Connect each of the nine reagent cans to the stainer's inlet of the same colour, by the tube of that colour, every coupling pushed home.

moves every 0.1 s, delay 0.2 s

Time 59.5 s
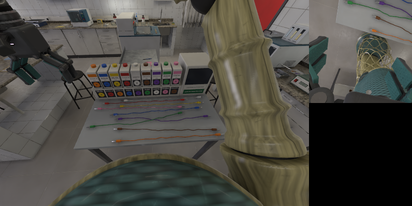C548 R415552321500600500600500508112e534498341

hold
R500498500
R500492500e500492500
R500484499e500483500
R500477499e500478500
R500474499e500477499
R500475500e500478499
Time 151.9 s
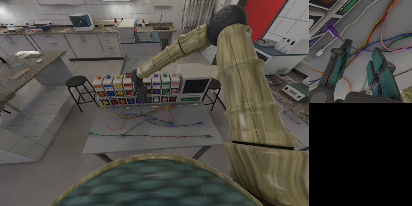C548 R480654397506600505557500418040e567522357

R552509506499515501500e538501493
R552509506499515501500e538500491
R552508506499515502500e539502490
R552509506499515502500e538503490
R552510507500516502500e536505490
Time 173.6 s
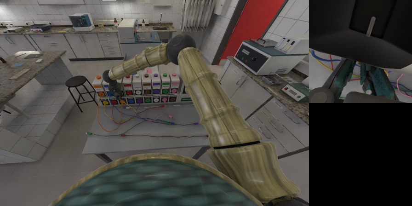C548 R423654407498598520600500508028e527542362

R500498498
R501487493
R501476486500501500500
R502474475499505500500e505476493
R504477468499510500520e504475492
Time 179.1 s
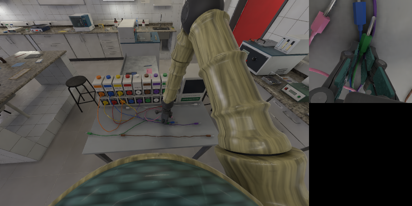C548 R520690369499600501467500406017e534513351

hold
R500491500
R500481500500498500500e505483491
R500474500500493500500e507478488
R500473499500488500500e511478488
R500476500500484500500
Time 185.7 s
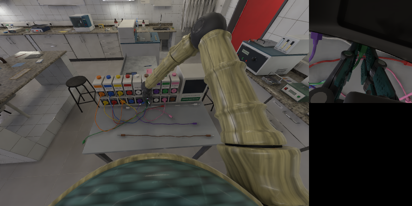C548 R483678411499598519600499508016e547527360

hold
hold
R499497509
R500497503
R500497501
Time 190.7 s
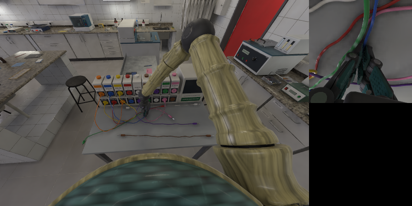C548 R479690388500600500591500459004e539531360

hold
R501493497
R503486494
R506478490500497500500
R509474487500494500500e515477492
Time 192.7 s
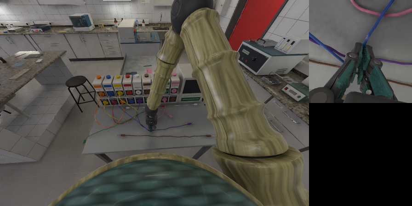C548 R494689351500600500600500500004e522514348

hold
R502501498499499499500
hold
R502501499
hold
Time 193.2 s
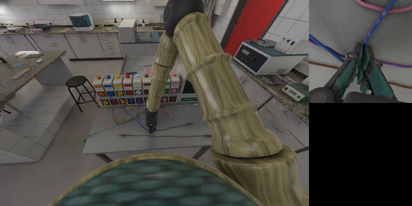C548 R493690350499600500600501500004e521515349

hold
hold
hold
hold
hold
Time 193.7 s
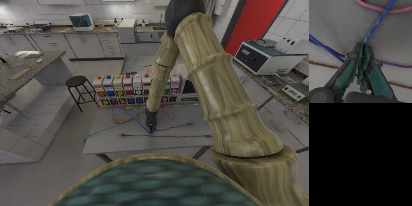C548 R493690350499600500600501500004e521515349

hold
R499501502
R496501504500500499520
hold
hold
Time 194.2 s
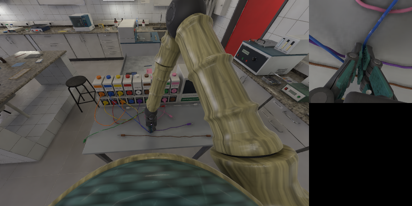C548 R492690351500600499600500500004e523516350

hold
hold
R500501502
R499499502501500500497
R499490502
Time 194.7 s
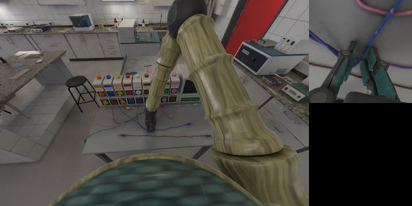C548 R492690351500600499600500500022e523516350

R498479504500499500500e525488499
R497471507500495499500e541486502
R496468510500491499500e542487501
R494471514501487498500e536491500
R492476517501484497500e528497501
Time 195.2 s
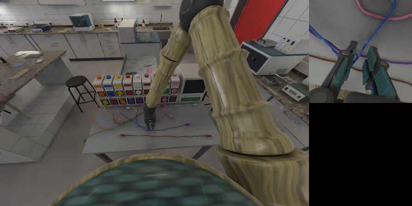C548 R490677355501600501599499510023e536510349

R492481520501483497500e521500502
R493483522501483497500
R493485522501483497500
R491486523502483497500
R491487524502483498500
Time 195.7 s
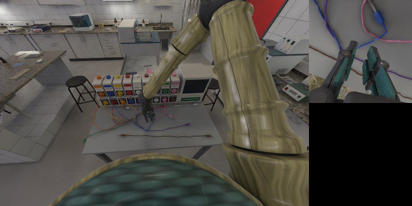C548 R487668365506600503592493538023e547509350

R491487524502483498500e508502502
R491488524502483498500e505504503
R489490524503483498500e501505503
R487492524503483498500
R485494524503483498500
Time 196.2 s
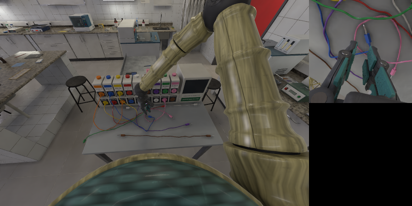C548 R481661379508599510574488566023e550511351

R484498523503483498500
R484500522503483498500e493511505
R482501523503483499500e494512506
R482502523504483499500e493511506
R482504521504482499500e492512506
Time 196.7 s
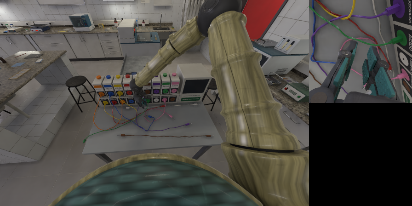C548 R471660393507598518546481587023e547516354

R481505520503482500500
R480507519503483500500
R480509518504483500500
R479512513504483500500
R478516507504484500520e488517506
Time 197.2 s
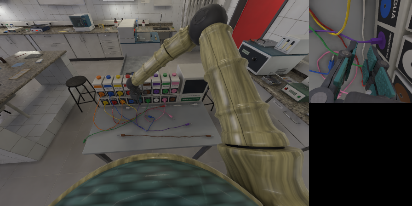C548 R461664403501597525514475596023e542524357

R472522503503490501500
R467526500501496501500
R469521499
R477514498
R489506498
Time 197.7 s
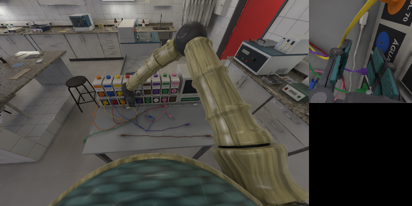C548 R445675404497596527502473596043e531535360

R498501499
hold
R499500500500499500500
hold
hold
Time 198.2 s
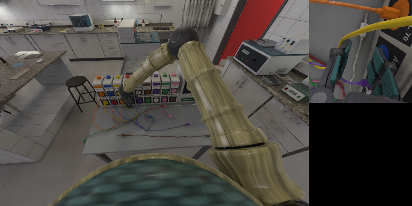C548 R443676404497596527502473596043e527537360

R498508502500498500484e500510503
R495516503500495499500e498516504
R494520504500494499500e495518504
R494519505501494499500e494517503
R497518504
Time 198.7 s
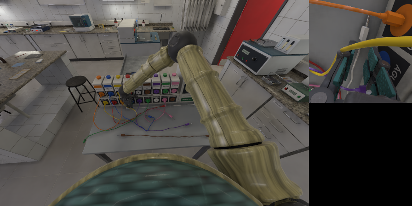C548 R441683406496596527494473596027e526542361

R499517504
R499513504
R499508502
R500502501
R500501500500500500473
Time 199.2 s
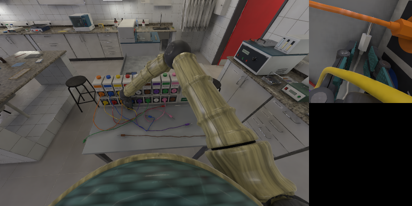C548 R441689408496596527492472596027e524549362

hold
hold
hold
hold
hold
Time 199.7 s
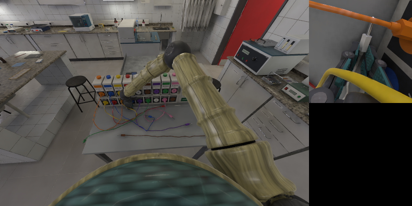C548 R441690408496596527492472596015e524549363

R499498499
R497496497499500500500
R495497496493500498500
R494500495487500497500
R493502493483501496500
R492502492484501496500
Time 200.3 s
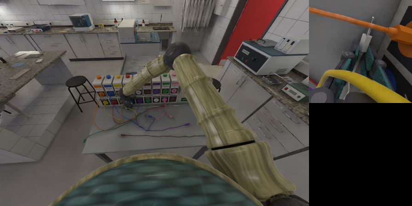C548 R439689406498598517492482598015e525553364

R493502493490500498500
R495503496497500500510
hold
hold
hold
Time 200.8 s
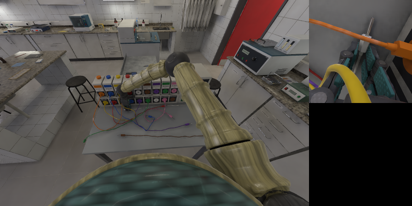C548 R436690403501600502492498600025e526561365

hold
R500501500500500499500
R500502500500500499475
hold
hold
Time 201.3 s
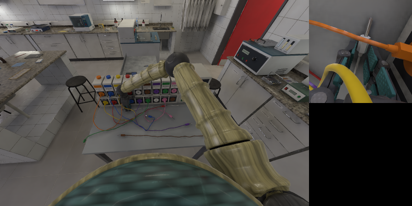C548 R436690404501600502492498600021e525561365

hold
hold
hold
R509499500e511500502
R520495500e519493503
R528483500
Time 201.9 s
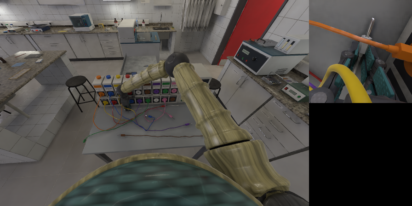C548 R438690403502600502492498600016e528561365

R530470498
R523458497
R515453496e524467496
R512460496499504500500
R513472498499509500500
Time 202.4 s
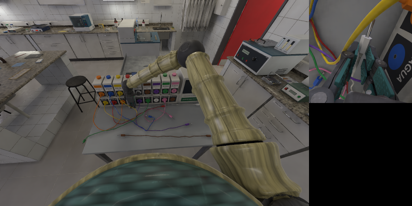C548 R450673402501600503492497600016e541546365

R510481499499513500500
R507487498499516500500
R507490499500518499500
R507491499500518499500e503490497
R506491498499517500500e505491497
